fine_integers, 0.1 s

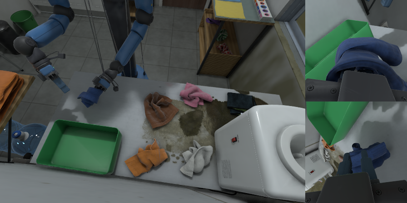R 521 -91 949, 40 53 -75, -46 -59 -67, 22. L 519 1 880, 86 -47 -20, -48 -64 -60, 10. Base. Camera 824 367 1540, -45 -5 -89, -14 99 2
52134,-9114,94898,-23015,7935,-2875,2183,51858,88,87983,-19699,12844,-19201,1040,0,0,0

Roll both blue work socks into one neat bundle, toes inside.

51851,-8230,94682,-23191,7634,-2140,6183,51838,92,88005,-19722,12824,-19214,524,-6,18,0
